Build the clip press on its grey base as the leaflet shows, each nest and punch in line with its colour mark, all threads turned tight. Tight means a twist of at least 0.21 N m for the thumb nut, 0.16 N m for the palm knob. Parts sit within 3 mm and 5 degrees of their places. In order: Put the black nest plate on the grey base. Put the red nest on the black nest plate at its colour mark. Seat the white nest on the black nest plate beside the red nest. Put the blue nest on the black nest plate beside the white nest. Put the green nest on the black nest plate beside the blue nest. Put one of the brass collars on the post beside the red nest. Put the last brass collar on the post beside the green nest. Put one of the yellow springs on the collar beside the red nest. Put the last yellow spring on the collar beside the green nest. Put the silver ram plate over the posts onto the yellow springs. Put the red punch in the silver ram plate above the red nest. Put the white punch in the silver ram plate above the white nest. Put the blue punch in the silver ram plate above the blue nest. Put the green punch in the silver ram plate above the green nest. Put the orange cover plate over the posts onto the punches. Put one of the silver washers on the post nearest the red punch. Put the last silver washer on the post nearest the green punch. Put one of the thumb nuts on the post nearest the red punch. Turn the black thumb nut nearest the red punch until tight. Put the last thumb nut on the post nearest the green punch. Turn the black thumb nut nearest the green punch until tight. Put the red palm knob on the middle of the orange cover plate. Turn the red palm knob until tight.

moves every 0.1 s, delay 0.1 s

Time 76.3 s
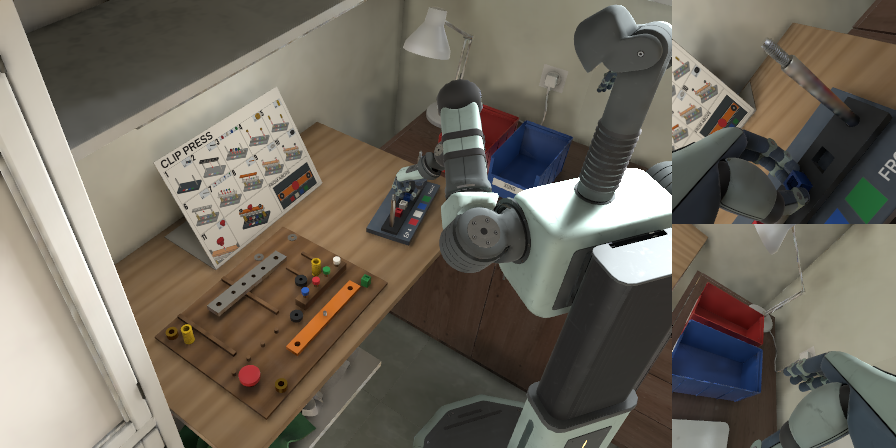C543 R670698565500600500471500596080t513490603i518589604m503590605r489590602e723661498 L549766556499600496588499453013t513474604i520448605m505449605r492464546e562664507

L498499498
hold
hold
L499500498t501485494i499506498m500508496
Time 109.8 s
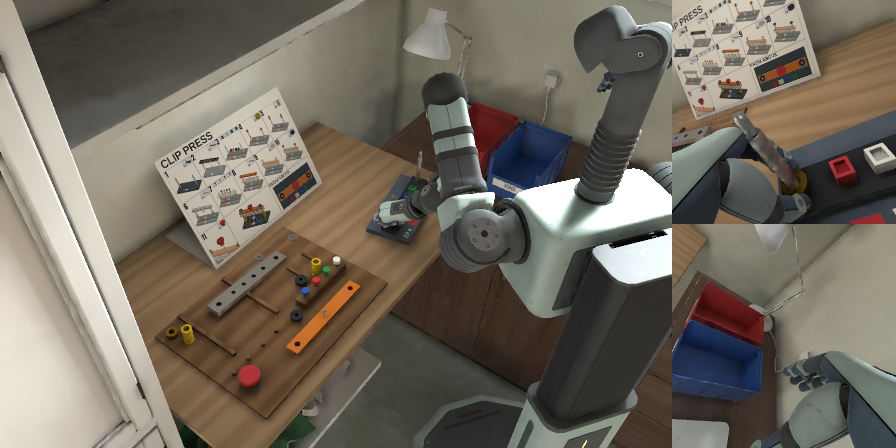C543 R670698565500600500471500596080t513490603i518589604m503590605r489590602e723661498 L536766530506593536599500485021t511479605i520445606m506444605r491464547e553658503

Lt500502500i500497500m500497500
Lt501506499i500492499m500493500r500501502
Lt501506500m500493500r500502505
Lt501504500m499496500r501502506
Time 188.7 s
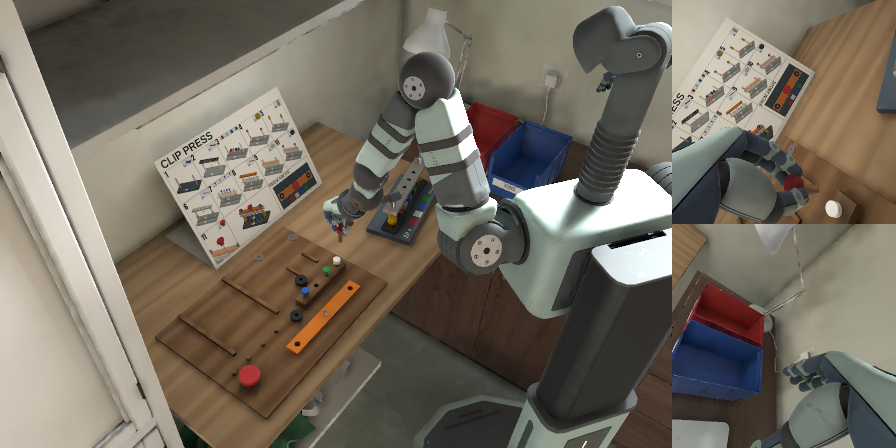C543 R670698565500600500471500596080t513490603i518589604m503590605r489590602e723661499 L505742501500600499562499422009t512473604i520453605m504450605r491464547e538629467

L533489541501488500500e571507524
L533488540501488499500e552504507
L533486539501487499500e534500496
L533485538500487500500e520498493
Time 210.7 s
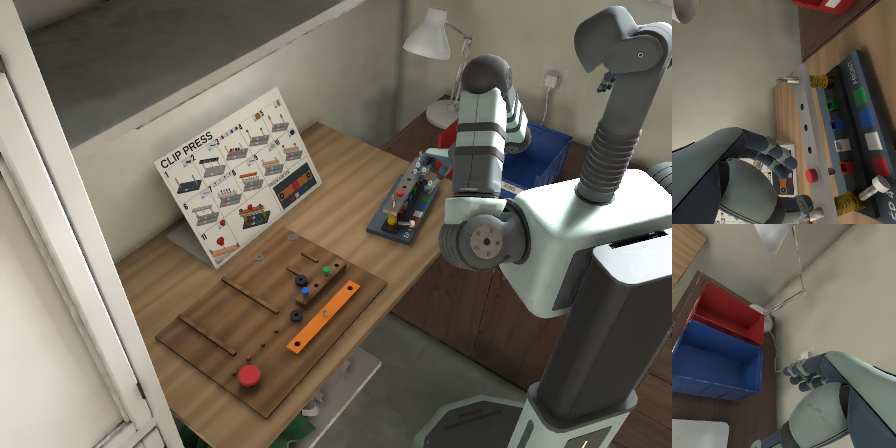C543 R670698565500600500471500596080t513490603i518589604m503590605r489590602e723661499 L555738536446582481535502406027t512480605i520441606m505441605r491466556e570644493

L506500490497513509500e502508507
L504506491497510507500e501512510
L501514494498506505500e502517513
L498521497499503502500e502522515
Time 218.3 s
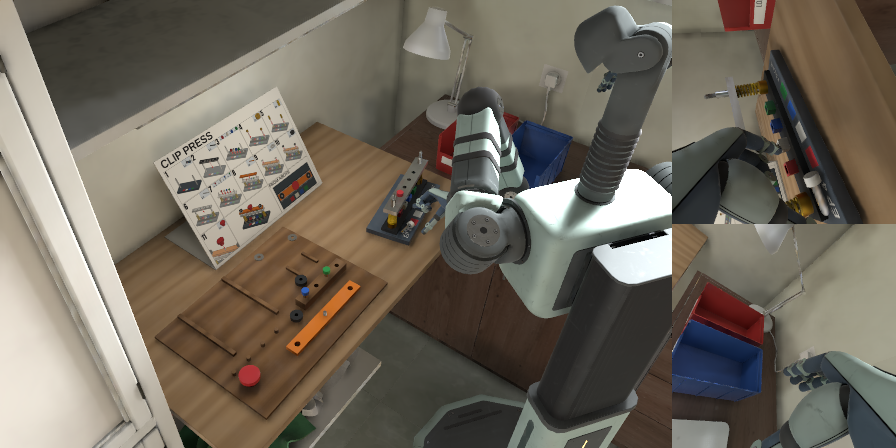C543 R670698565500600500471500596080t513490603i518589604m503590605r489590602e723661499 L554763530431572489514499401060t512510603i513411604m505464563r492466556e573669507

Lt501490501i500510501
Lt500489500i500510500
Lt500489500i500510500
Lt500489500i500510500
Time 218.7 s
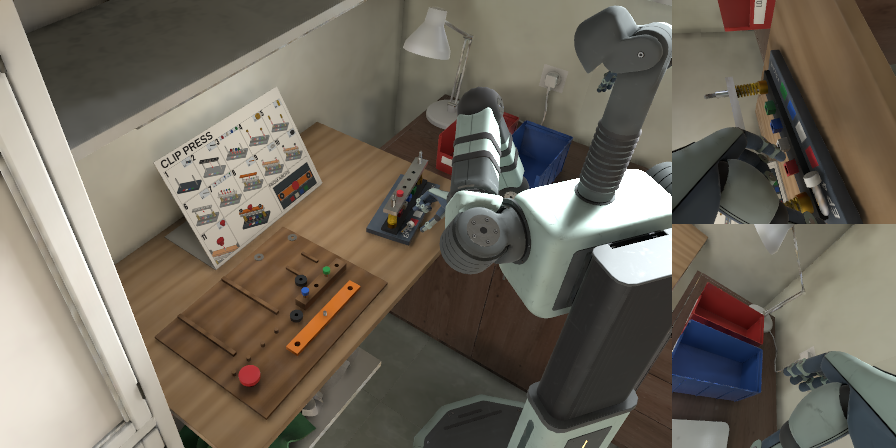C543 R670698565500600500471500596080t513490603i518589604m503590605r489590602e723661499 L554763530431572489514499401042t513498605i513423605m505464563r492466556e573669507

Lt500494500i500506500
Lt500495500i500506500
hold
Lt500501500i500501500
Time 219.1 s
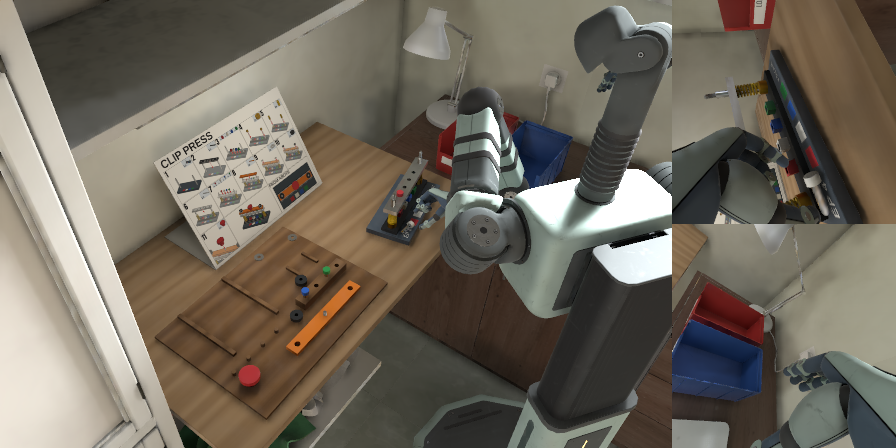C543 R670698565500600500471500596080t513490603i518589604m503590605r489590602e723661499 L554763530431572489514499401029t512490605i512432605m505464563r492466556e573669507

Lt501496500i501506500m500500499r500500499
Lt501500500i500501500r500500499
L499499498501498500500t500498500i500503500r501500500
L498499498502496499500i499500500r500500501
L498500498504492498500i500501500m500500501
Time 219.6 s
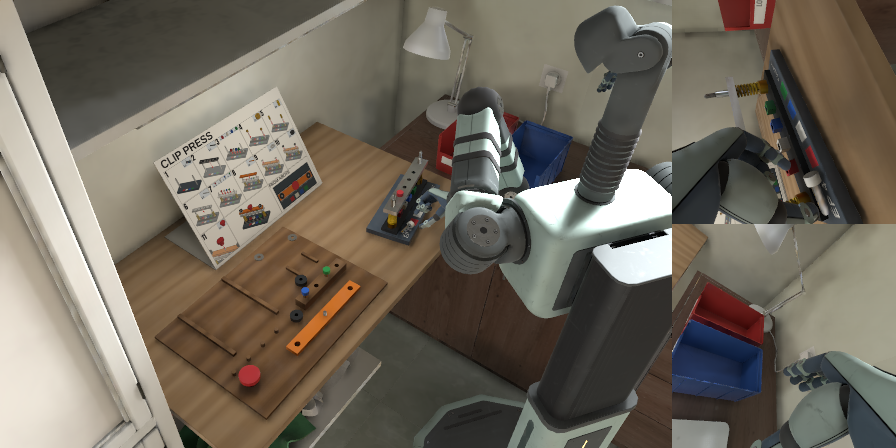C543 R670698565500600500471500596080t513490603i518589604m503590605r489590602e723661499 L554763530431572489515499401026t513488605i513435605m505464562r492466555e573669507

L497500498506488497500t500493499i501506499m500500499r500500499
L496500498507486496500t500498500i500501500m500500501r500500499
L496500498507486496500t500498500i500502500
L495501498507486496500t500494499i500506499m500500499
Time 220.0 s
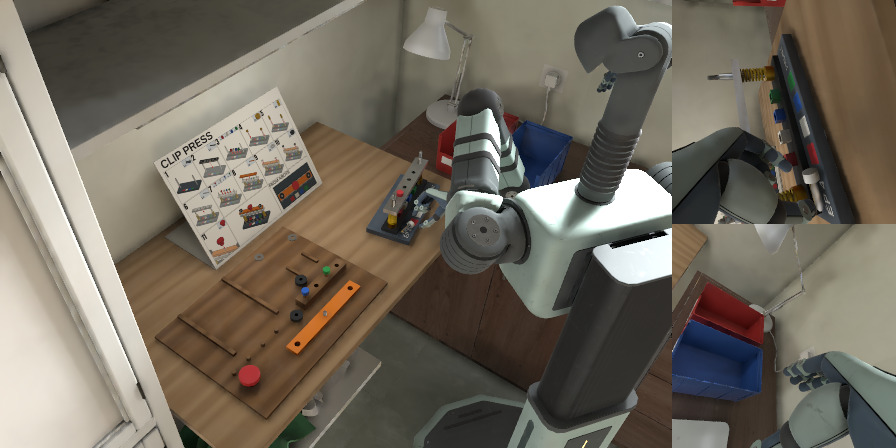C543 R670698565500600500471500596080t513490603i518589604m503590605r489590602e723661499 L553763529437576484533507406021t513485604i513439605m505464562r492466555e573670508

L495500498507485496500t500499500i500501500m500499500r500500501e501501500
L496500498507485496500t500499500i500501500
L496500498507485496500t500494499i500505499m500500499r500500499
L496500497506488497500t500499500i500500501m500500501r499500500e500500500
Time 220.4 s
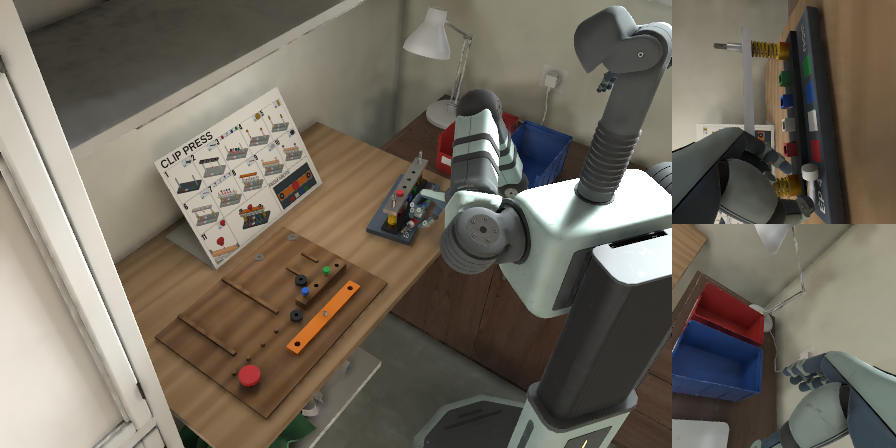C543 R670698565500600500471500596080t513490603i518589604m503590605r489590602e723661499 L551764529446581479553513416018t513482604i513441605m505463562r492466556e572670508

L497500498504491498500t500497500i500502500m500501500r499500500e503498499
L498499498503495499500t500502501i500497501m500500501r500500501
L499499499501498499500
hold
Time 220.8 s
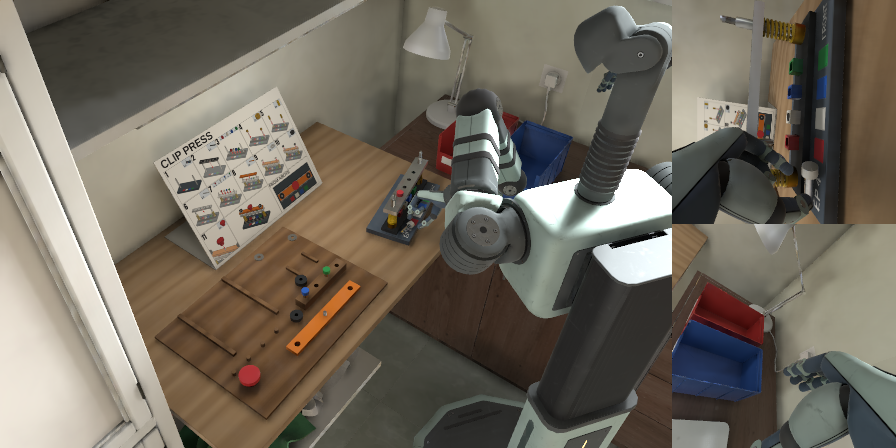C543 R670698565500600500471500596080t513490603i518589604m503590605r489590602e723661499 L551764528450584478562516423014t513480604i513442605m506464562r491466555e573670508

hold
hold
L499501499
L499503501500499500500
L498504502500498499500
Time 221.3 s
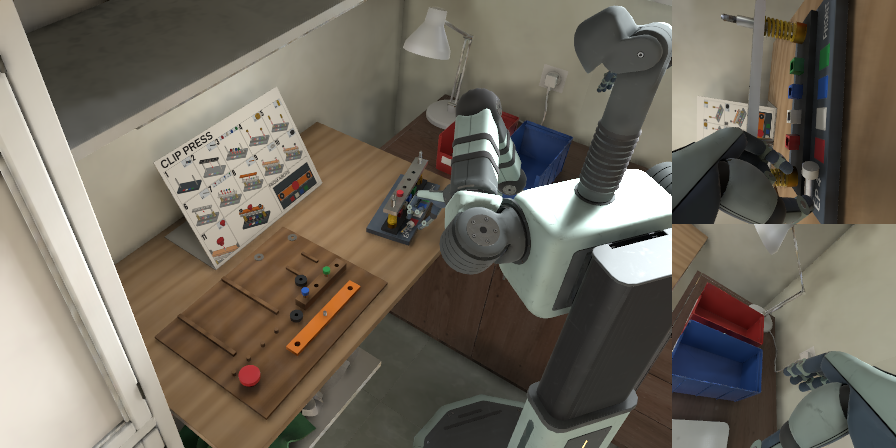C543 R670698565500600500471500596080t513490603i518589604m503590605r489590602e723661499 L551764528451584477563516424016t513481605i513441605m506463562r492466556e572670508

L498504502500498499500
L497504502
L497504501
L497505501
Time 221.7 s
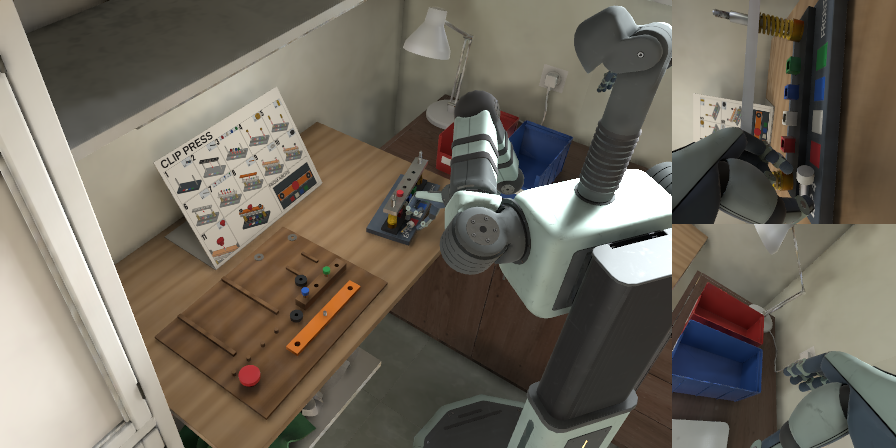C543 R670698565500600500471500596080t513490603i518589604m503590605r489590602e723661499 L550766530452584476564515425016t513481605i513441605m506463562r492466556e572672508

L499505500
L500505499
L501504497
L502503496
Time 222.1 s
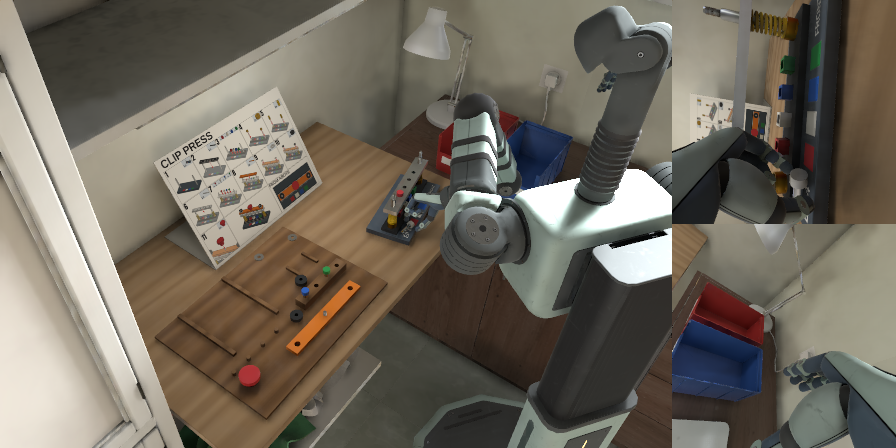C543 R670698565500600500471500596080t513490603i518589604m503590605r489590602e723661499 L550768530452584476564515425016t513481605i513441605m506463562r492466556e572673509

L502502497
L501501497
L500501498
L500500498
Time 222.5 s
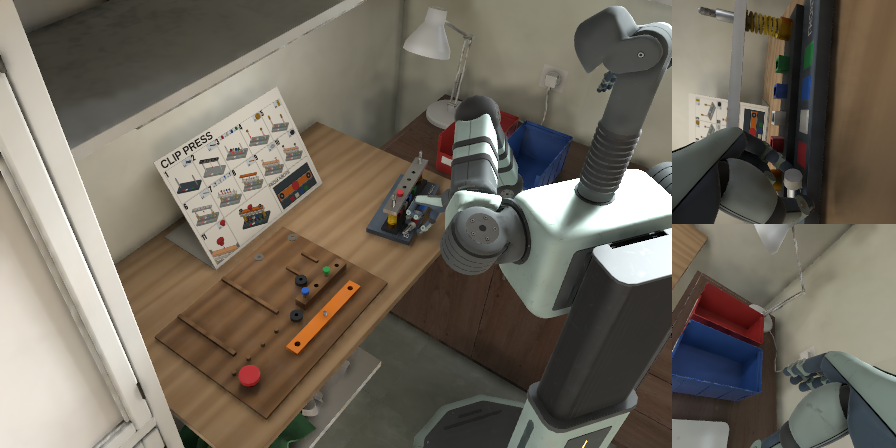C543 R670698565500600500471500596080t513490603i518589604m503590605r489590602e723661499 L550769529452584476564515425016t513481605i513441605m506463562r492466556e573675509

hold
hold
hold
L499499501498499498500
L498498502497498497500t500498500i500502500
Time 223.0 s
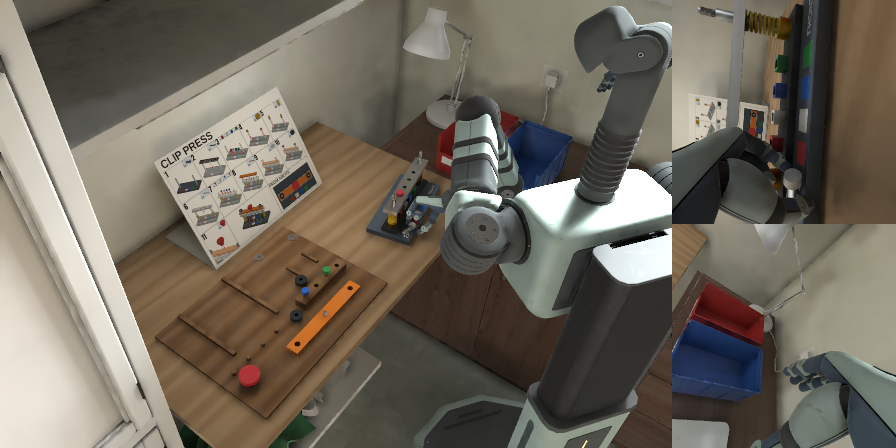C543 R670698565500600500471500596080t513490603i518589604m503590605r489590602e723661499 L551770529452584476564515425016t513481605i513441605m506463562r492466556e573675509

L498498502t500494499i500505499r500500499
Lt500498500i500501500r500500499
Lr501500500
Lt500499500i500501500r500500501
Lt500496500i500505500
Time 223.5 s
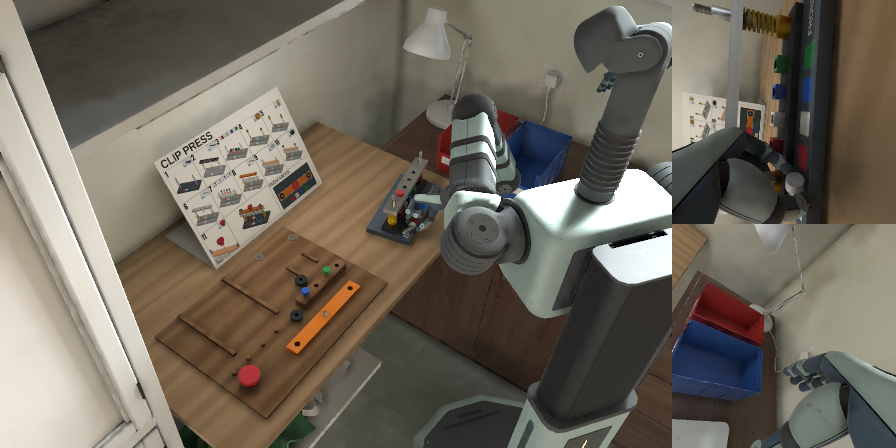C543 R670698565500600500471500596080t513490603i518589604m503590605r489590602e723661499 L550769530455585473566511426013t513478605i513442605m506463562r492466555e571673509

Lt500495500
Lt500496500i500505500
Lt500496500i500505500
Lt500497499i500504499r500500499
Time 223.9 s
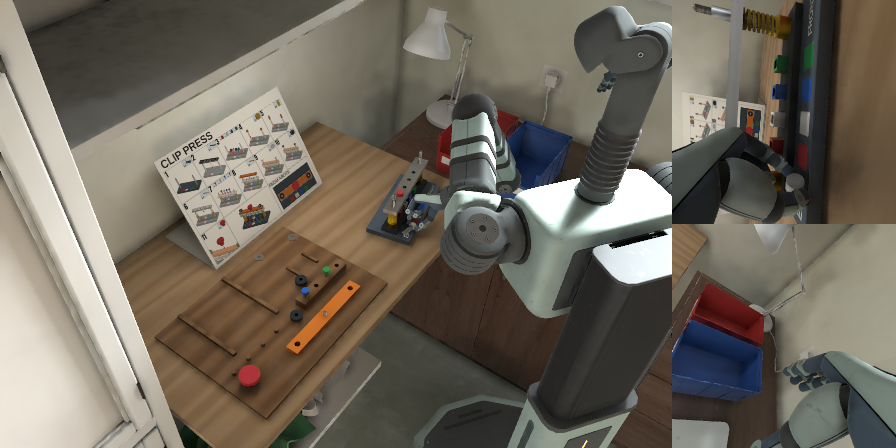C543 R670698565500600500471500596080t513490603i518589604m503590605r489590602e723661499 L550769530455585473566511426007t513475605i513447606m506463562r492466556e571673509

Lt500493498i501507498m500500498r500500498
Lt501489496i502511496m500500497r500500497
hold
Lt501488496i502512496m500500497r500500498
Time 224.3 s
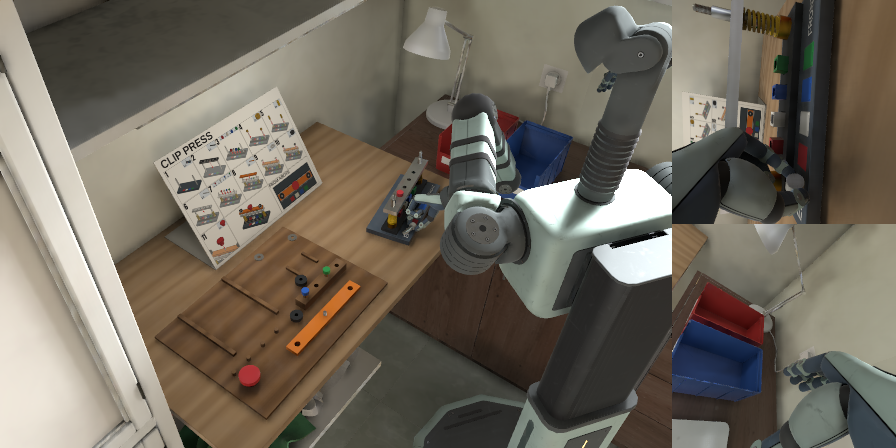C543 R670698565500600500471500596080t513490603i518589604m503590605r489590602e723661499 L550769530455585473566511426005t513474604i513448605m506463560r492466554e571673509

Lt501488497m500500497r500500498
Lr500500498
Lm500500497r500500498
hold
L500498498m500500497r500500498
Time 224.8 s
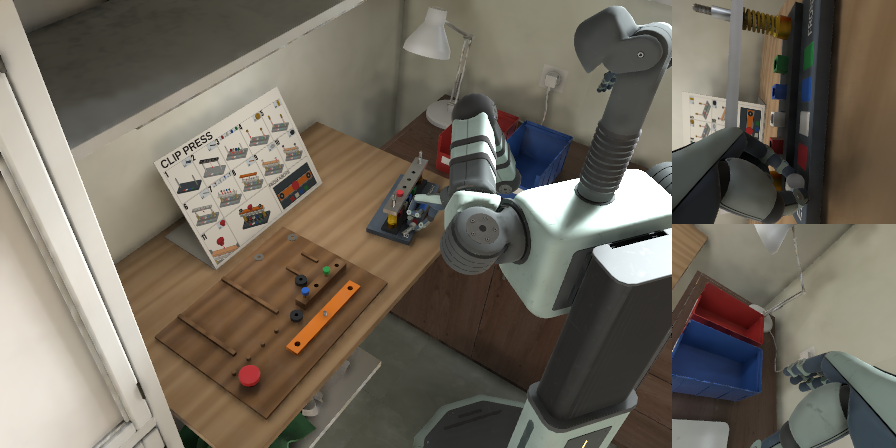C543 R670698565500600500471500596080t513490603i518589604m503590605r489590602e723661499 L550769530455585473566511426005t513474604i513448605m506463557r492466551e571674509

L500496498e504495498
L502494498
L503491497m500499498r500499498
L504488496
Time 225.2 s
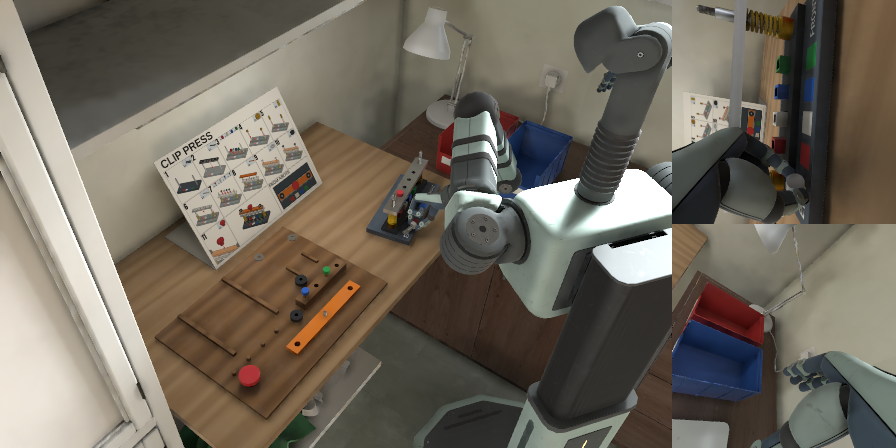C543 R670698565500600500471500596080t513490603i518589604m503590605r489590602e723661498 L551768530455585473566511426005t513474604i513448605m506463554r492466549e572672508

L504488496
L503490497
L502493498499499500500r500499499
hold
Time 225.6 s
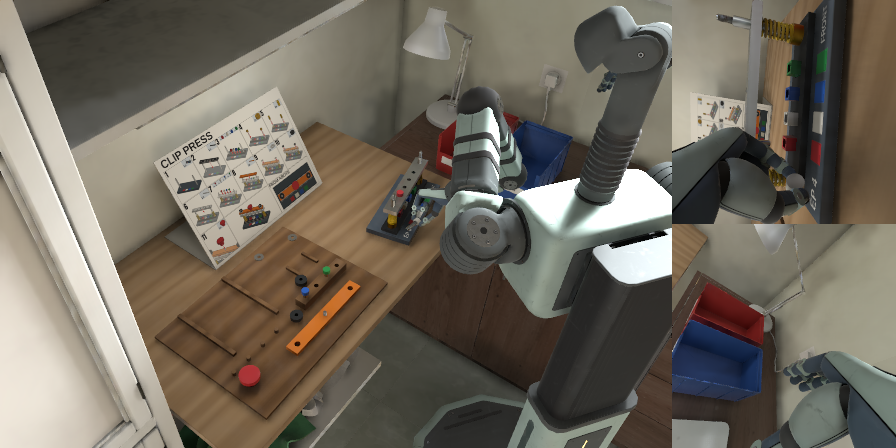C543 R670698565500600500471500596080t513490603i518589604m503590605r489590602e723661498 L553764529455585473566511426006t513474604i513448605m506462552r492465547e573668507

L500499499500500500500
hold
hold
L499497498501501499500
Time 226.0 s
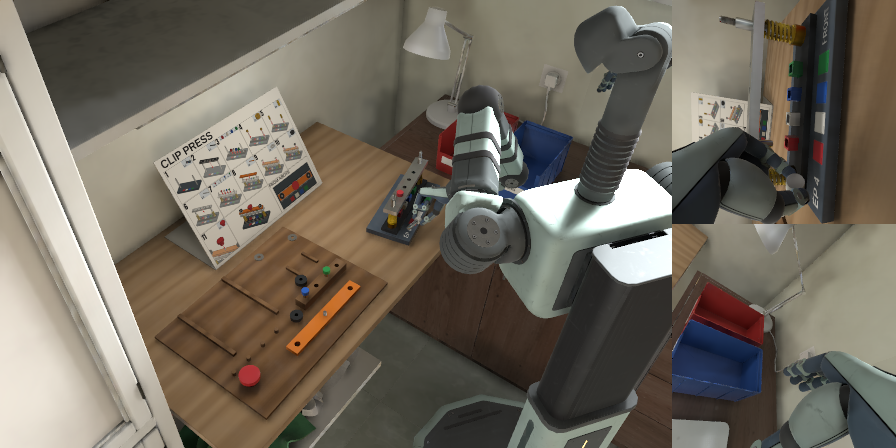C543 R670698565500600500471500596080t513490603i518589604m503590605r489590602e723661499 L553763529455585472566511426006t513474604i513448605m506462552r492464547e573668507

L500495498502502497500
L500492498504504494500e494484494
L499489497505505492500e494476490
L499485496507507490500
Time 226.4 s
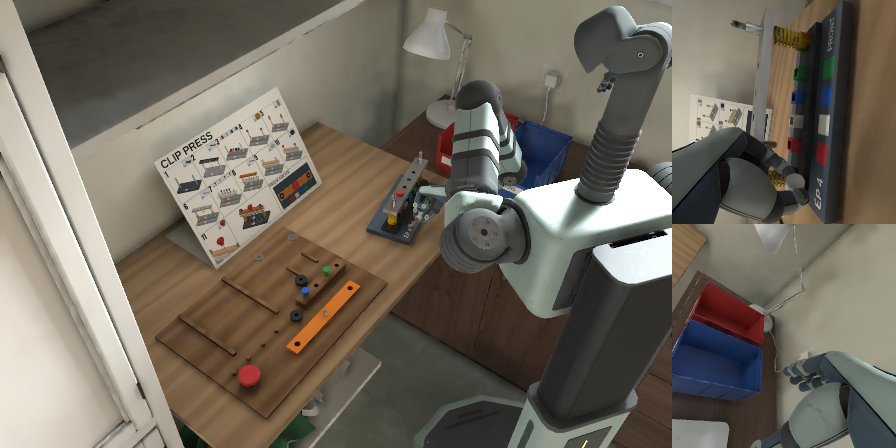C543 R670698565500600500471500596080t513490603i518589604m503590605r489590602e723661498 L553761529459588477564510424006t513474604i513448605m506462552r492464547e571664506

L499482496508508488500
L499481497509509487500
L499481497509509486500
L500482497508509485500
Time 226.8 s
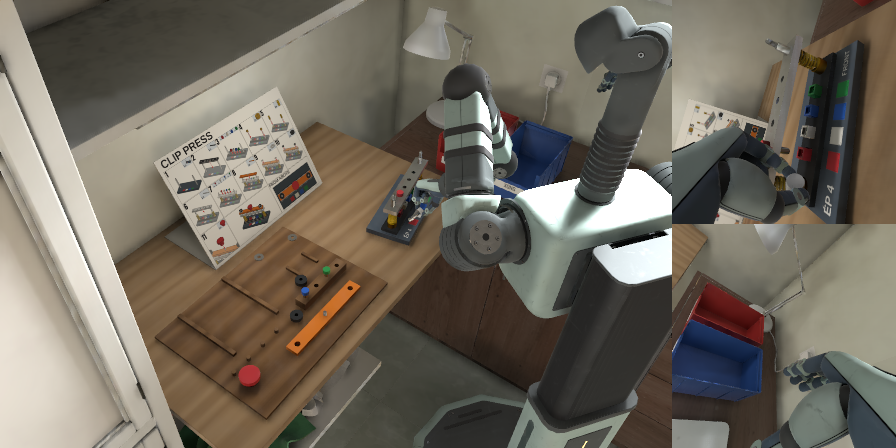C543 R670698565500600500471500596080t513490603i518589604m503590605r489590602e723661498 L554754528473596492556509418006t513474604i513448605m506462552r492464547e563652500

L500482497507509486500
L499481496507510486500
L498481497507510485500
L497483499506509485500
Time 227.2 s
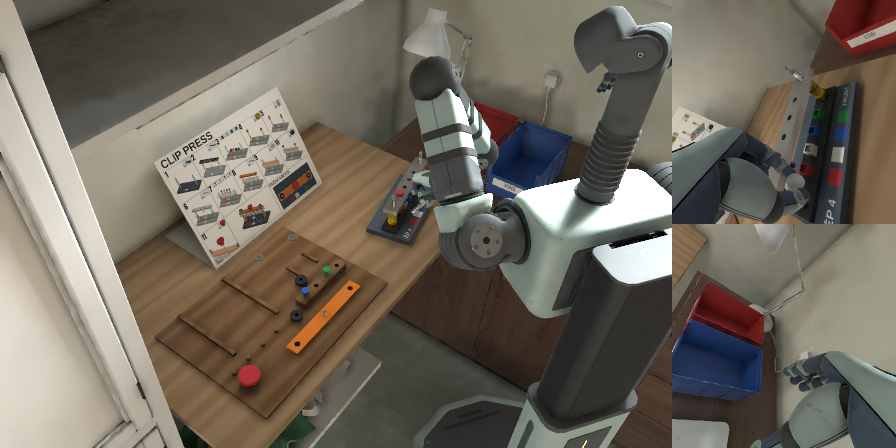C543 R670698565500600500471500596080t513490603i518589604m503590605r489590602e723661499 L555746528493600505546507411006t513474604i513448605m506462552r492464547e545643491

L496485501506509485500
L495487505505509484500
L493488508505509484500
L492489510504509485500
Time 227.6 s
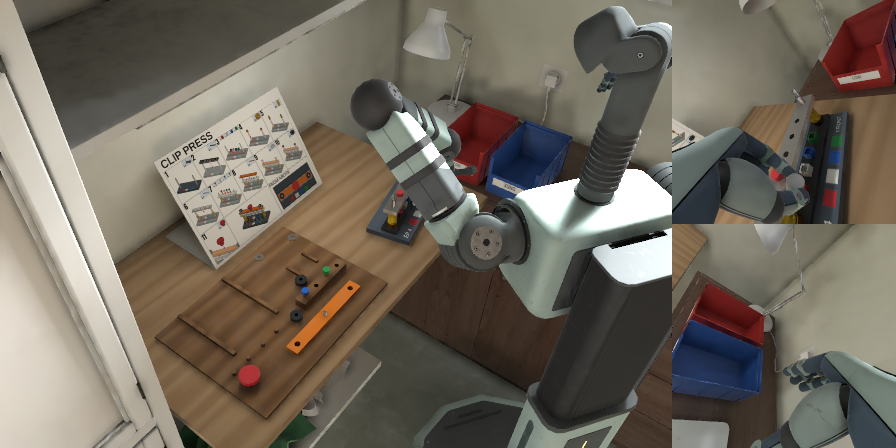C543 R670698565500600500471500596080t513490603i518589604m503590605r489590602e723661499 L554740530520597512534505406006t513474604i513448605m506462552r492464547e512649471

L491490511504509485500
L491491512504509484500
L492491513503510484500
L492491514503510484500
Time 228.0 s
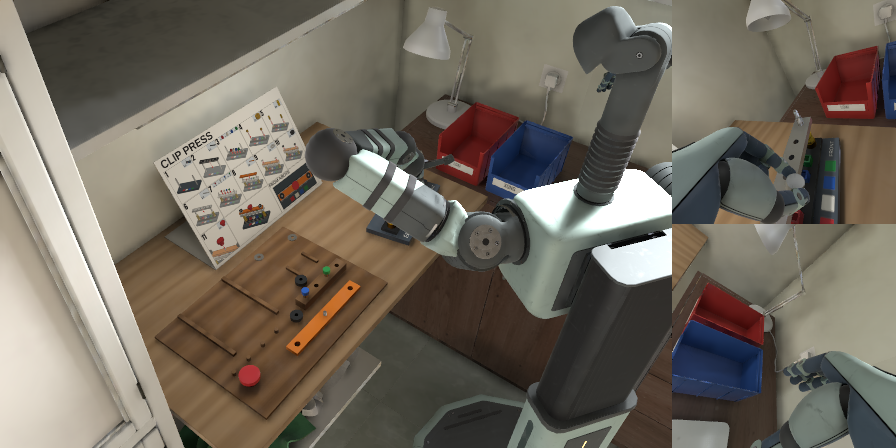C543 R670698565500600500471500596080t513490603i518589604m503590605r489590602e723661499 L552736535541590513524504403006t513474604i513448605m506462552r492464547e498660459

L492492514502509484500
L492492513502509484500
L493491513501509484500
L493492513501509484500
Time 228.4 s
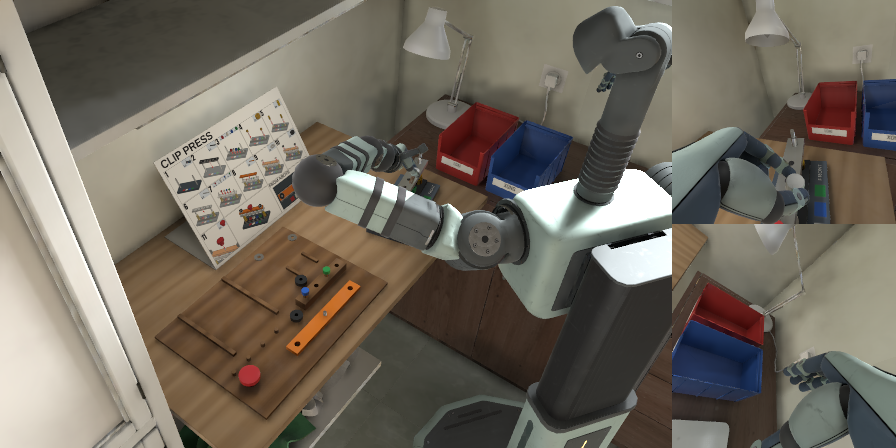C543 R670698565500600500471500596080t513490603i518589604m503590605r489590602e723661499 L549732541562578509511503401006t513474604i513448605m506462552r492464547e493669453

L494493513501509485500
L494496510501507487500
L495500508500506490500
L496504505500504493500
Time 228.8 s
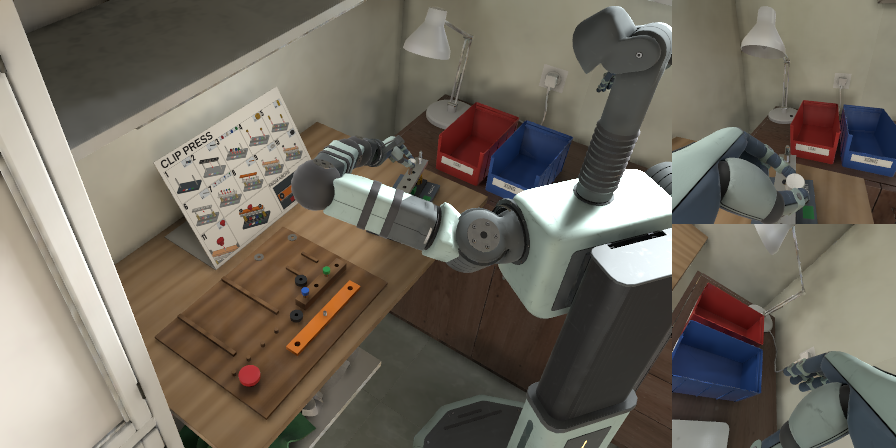C543 R670698565500600500471500596080t513490603i518589604m503590605r489590602e723661499 L546730547578563500498502400006t513474604i513448605m506462552r492464547e492675457

L497508503500502496500t502488496
L498511502
L498512501
L498513500
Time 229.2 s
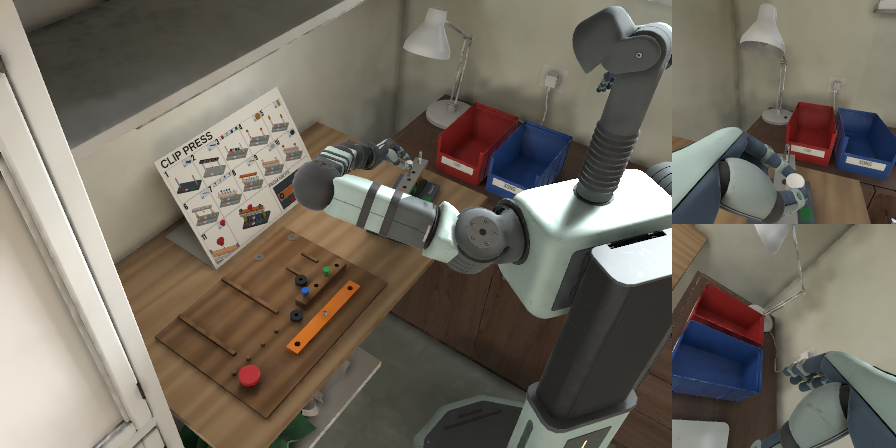C543 R670698565500600500471500596080t513490603i518589604m503590605r489590602e723661498 L545733548580560499496502400005t513474604i513448605m506462552r492464547e492677459

L498513500
L498511500
L498509500
L499505499
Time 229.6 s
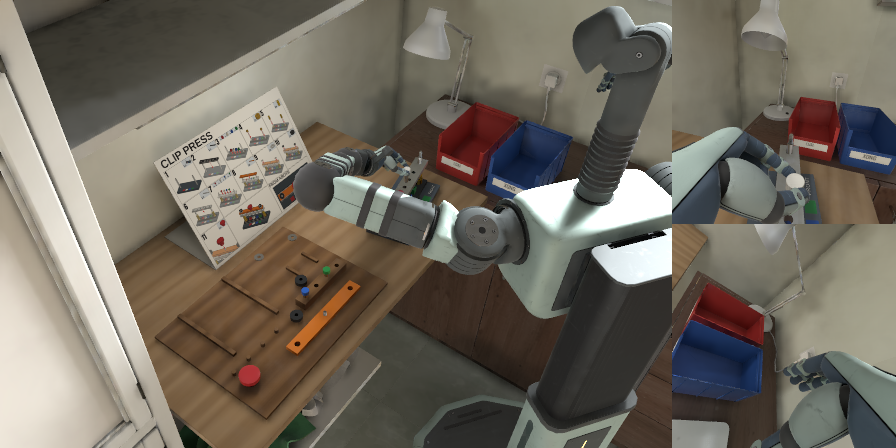C543 R670698565500600500471500596080t513490603i518589604m503590605r489590602e723661498 L544739548580560499497502400005t513474604i513448605m506462552r492464547e492680461

L500503499
hold
L500500499
hold
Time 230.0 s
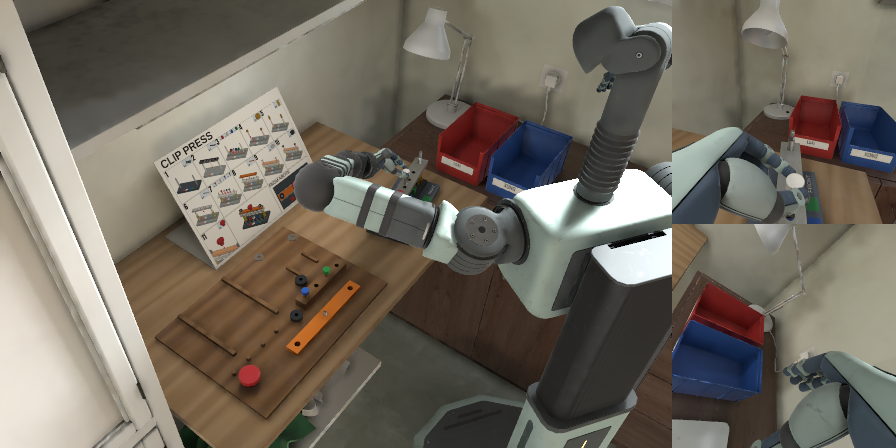C543 R670698565500600500471500596080t513490603i518589604m503590605r489590602e723661498 L544740549580560499497502400005t513474604i513448605m506462552r492464547e492680462

hold
hold
hold
L501499499
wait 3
L500500499
L500502499
L500504499
L500504499
